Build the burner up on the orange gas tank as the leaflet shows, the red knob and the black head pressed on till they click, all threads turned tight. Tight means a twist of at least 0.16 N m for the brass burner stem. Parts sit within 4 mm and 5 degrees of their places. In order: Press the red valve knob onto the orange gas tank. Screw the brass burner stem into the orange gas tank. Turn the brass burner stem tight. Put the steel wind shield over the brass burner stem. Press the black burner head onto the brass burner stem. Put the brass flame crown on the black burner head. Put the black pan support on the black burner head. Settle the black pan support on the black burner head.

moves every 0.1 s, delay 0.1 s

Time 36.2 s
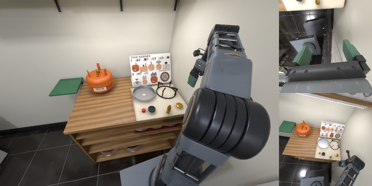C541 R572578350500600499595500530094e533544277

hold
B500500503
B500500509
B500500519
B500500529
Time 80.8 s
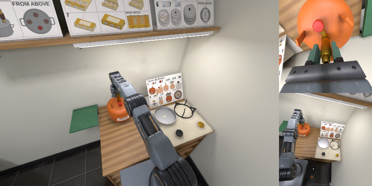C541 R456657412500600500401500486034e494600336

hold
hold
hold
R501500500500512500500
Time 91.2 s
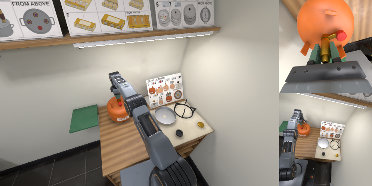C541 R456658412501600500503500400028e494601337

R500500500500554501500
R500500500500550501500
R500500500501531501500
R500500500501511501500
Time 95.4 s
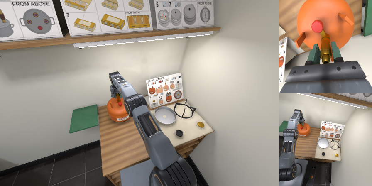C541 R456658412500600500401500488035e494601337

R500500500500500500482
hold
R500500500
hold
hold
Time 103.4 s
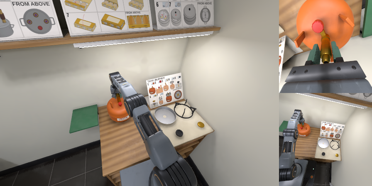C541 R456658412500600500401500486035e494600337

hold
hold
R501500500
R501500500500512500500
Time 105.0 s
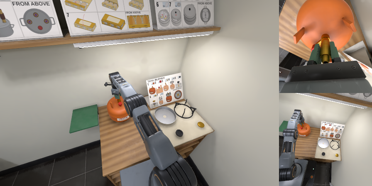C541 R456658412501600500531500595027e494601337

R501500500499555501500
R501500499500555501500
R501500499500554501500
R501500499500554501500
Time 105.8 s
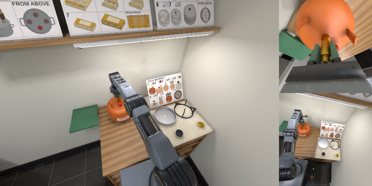C541 R456659412501600500594499466027e494601337

R501500500500554501500
R501500500500554501500
R501500500500555501500
R500500500500552501500
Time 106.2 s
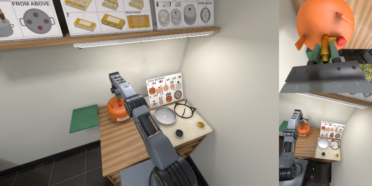C541 R456659412501600500542499409027e494602337

R500500500500546501500
R500500500500539500500
R500500500500531500500
R500500500500523500500
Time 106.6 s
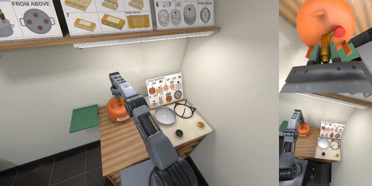C541 R456659412500600500477500403028e494601337

hold
R501500500500504500500
hold
hold
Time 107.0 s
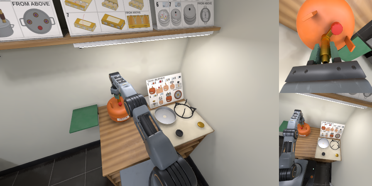C541 R456659412500600500459500409028e494601337

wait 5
R500500500500501500515
hold
hold
hold
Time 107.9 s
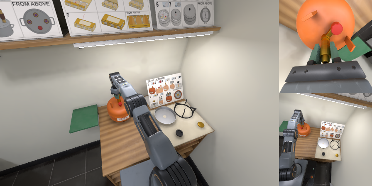C541 R456659412500600500459500409027e494601337

hold
hold
hold
hold
R501488500
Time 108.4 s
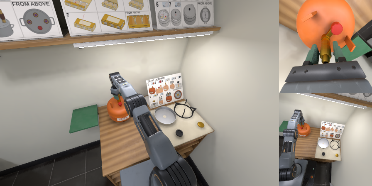C541 R456659412500600500458500409042e494601337

R501475500
R501470499
R502473498500499500500
R509478493500495500500
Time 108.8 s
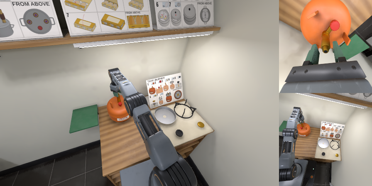C541 R456649412500600500458500409042e494599336

R518482486499491500497
R530483479499487500500
R540484477499484500500
R546486479499483500500
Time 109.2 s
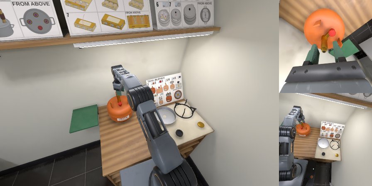C541 R466641405500600500473500404042e500582330

R550489483498482500497
R552493488498482500500
R554497493499482500500
R554503500499482499500
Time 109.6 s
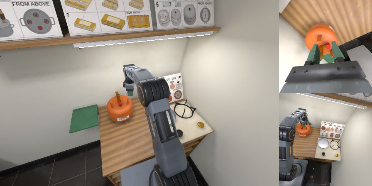C541 R487637398499600498499498400036e511566322

R554509505498482499497
R551516510498482499500
R548521513499482499500
R544526515499482499500
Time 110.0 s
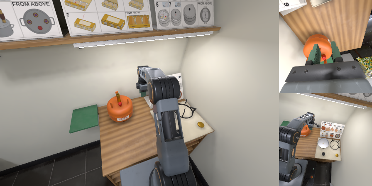C541 R509642400501600496526496403033e520564322

R540532517499482499497
R535537518500482499500
R531541516500482499500
R526544514500482499500
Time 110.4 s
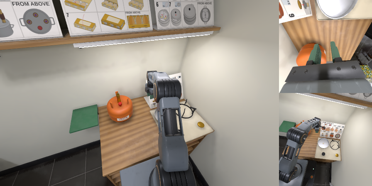C541 R526656407503600495551494414030e526572330

R522547513499482499500
R517550511499482499500
R515552509500482499500
R511551505500483499500
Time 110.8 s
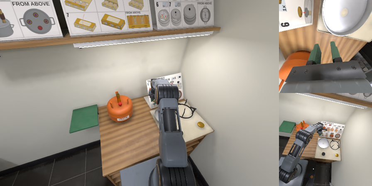C541 R535677412505600494572492431030e530585339

R508549503500484499500
R505541501501487499500
R503530500501492499500
R501515499500496499500
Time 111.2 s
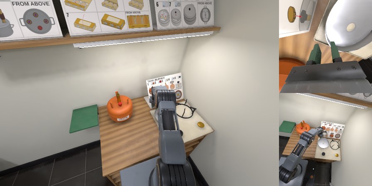C541 R538696413507600495585491448030e531598344

hold
R500500500
hold
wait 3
R502509501
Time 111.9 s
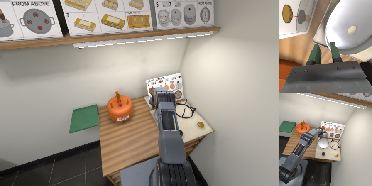C541 R538698413508600495586491450030e531601345

R504518501
R505524500
R505525500
R503523499
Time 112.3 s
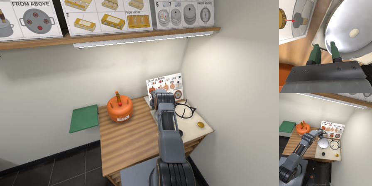C541 R540705413508600495586490450030e532606346

R502519499
R501510500
hold
hold
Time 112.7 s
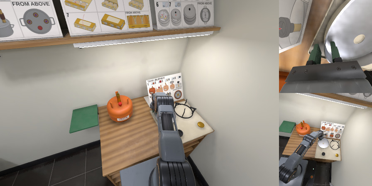C541 R541713412508600495586490450030e533612348

R500499500500500500470
hold
hold
hold
hold
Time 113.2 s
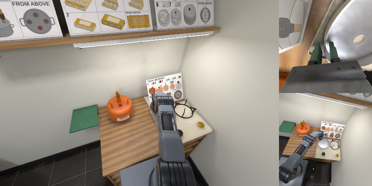C541 R541713413508600495586491450020e533612348

hold
hold
hold
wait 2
R499488499501498500500
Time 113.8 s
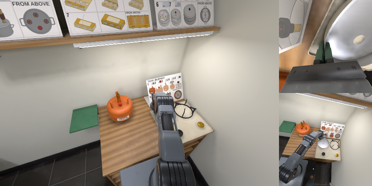C541 R541713413508600495586490450004e533612348

R497474497501495500500
R494460495500491500500
R490453492499487500500
R485449492499485499500
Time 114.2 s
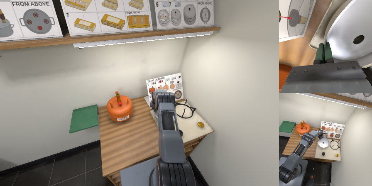C541 R539703411508600497589492456004e532602346

R481450491499484499500
R476452491499484499500
R473454490499484499500
R469455490500484499500
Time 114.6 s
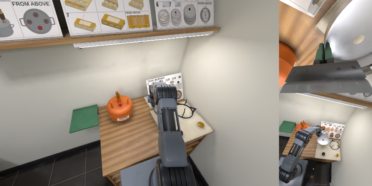C541 R532682408508600498597491478004e528585339

R466458490500484500500
R463462491499484500500
R461464491499484499500
R458466491500484499500
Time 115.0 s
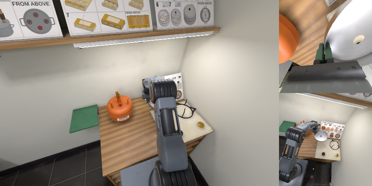C541 R517665404508600500600492502004e522573330

R456469490500484499500
R455472491500483500500
R453474491500483500500
R452476491500483500500
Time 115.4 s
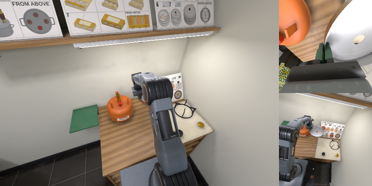C541 R499651400508600502596491526004e514568324

R452479491500483499500
R451481491500483499500
R450483491500483500500
R449486491501482500500
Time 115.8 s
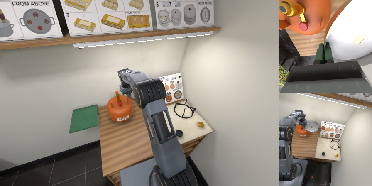C541 R478642397508600504586491550004e506567320

R449489492501482500500
R448493493500482500500
R449498493500482500500
R460506494501485500500
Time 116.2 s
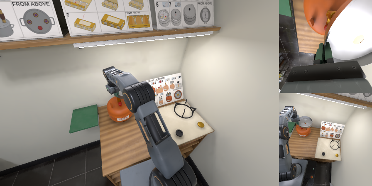C541 R455637393506600506570492571004e497572320

R472511496501489500500
R486514499501494500500
R496515500
R501509500
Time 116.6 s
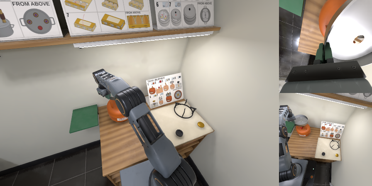C541 R442642392505600507556492582004e490578321

R501503500501500499500
hold
hold
hold
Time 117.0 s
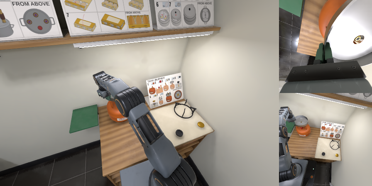C541 R442644392505600507556491583004e490579321

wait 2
R500506500
R500512500
R500515500
R500514501
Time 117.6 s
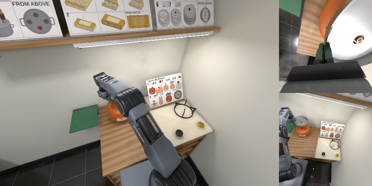C541 R442647392505600507556491583004e489580322

R500514500
R500513500
R500512500
R500510500
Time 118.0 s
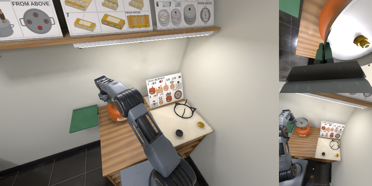C541 R442653392505600507556491583004e489581323

R501506500
hold
hold
hold
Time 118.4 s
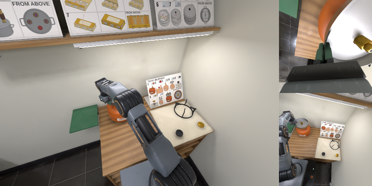C541 R442657392506600508556491583004e488582323

R500500500500500500516
hold
hold
hold
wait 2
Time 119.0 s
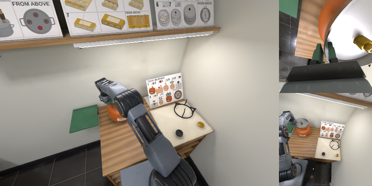C541 R442657392506600508556491583020e488582323

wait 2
R499488499
R499476498500500501503
R504472497
R511476495500499501508
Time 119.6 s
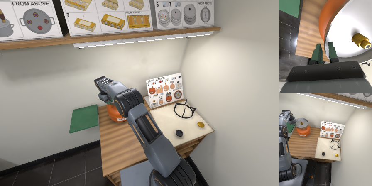C541 R441652391505600508556491583020e489580322

R525482492500498502500
R538489489501498502514
R547496488501498503500
R551501487501498503516
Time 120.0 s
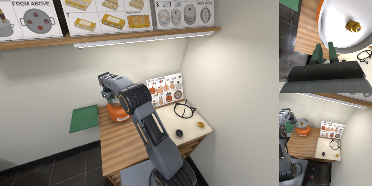C541 R451644388502600509554492584024e496569317

R552505487501498503500
R551508487501497502506
R551510488500497502500
R551511488500498503506
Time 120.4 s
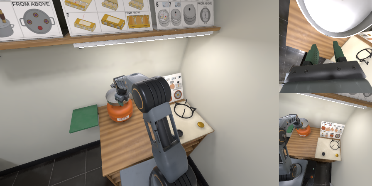C541 R473646382497599510551493586046e509558309

R552512488501498503500
R551512488501497502506
R550513488500497502500
R550514488500498503506
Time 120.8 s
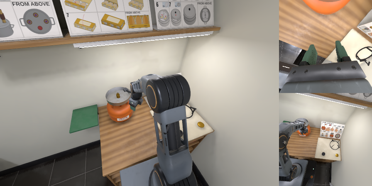C541 R495651377492599511548494587058e519553304

R551515488501498503500
R550516489501498503506
R550517489501497502500
R550517488500497502506
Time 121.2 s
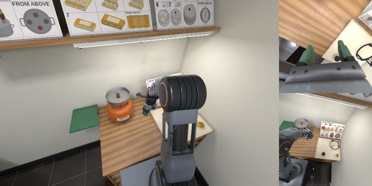C541 R517657371487598512545496589070e527551302

R550518488500497502500
R549519489501497503504
R549520489501498503500
R549520489500498502500
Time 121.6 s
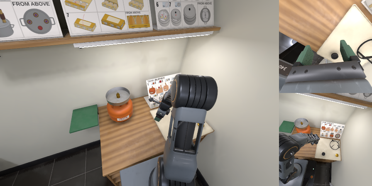C541 R538665366481598512542497591080e536552305

R549521488500497502500
R548522489500497503500
R547523489500497503500
R547525490500497502500
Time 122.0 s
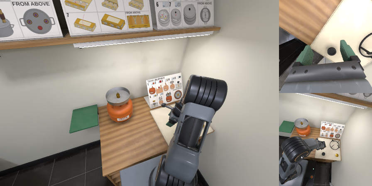C541 R559674361476596512538498592080e548557309

R546527490501497502500
R543529490501497502500
R538532492500498503500
R530534494500498502500
